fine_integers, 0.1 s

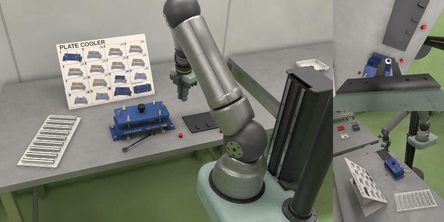R 23 -492 138, -1 0 -100, -42 91 0, 17. Camera 461 558 856, -27 -77 -57, -95 32 2
2299,-49150,13803,6663,-30648,-39,1668

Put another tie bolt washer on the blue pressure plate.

7398,-51960,14803,7483,-30546,-12,0
